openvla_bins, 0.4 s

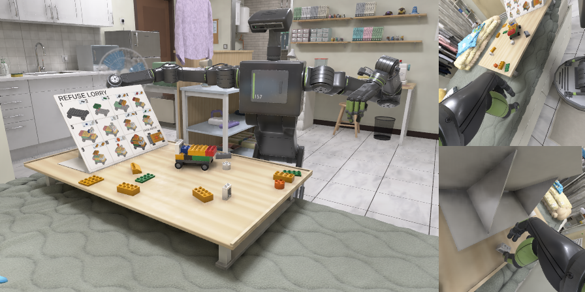R -486 -88 1471, 1 96 29, 2 29 -96, 32, tips 15 23 124, 23 70 125, 6 70 125, -10 40 66, -21 39 60. L 514 -102 1196, 0 96 30, 94 -11 33, 6, tips 15 -32 125, 16 -62 125, 6 -43 75, -10 -40 66, -22 -39 60. Base. Camera 529, 0 -96 -29

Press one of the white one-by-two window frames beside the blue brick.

127 129 126 128 128 128 84 128 128 128 128 128 128 128 128 128 128 128 128 128 128 128 128 130 127 128 128 128 16 128 128 128 128 128 128 128 128 128 128 128 128 128 128 128 128 128 128
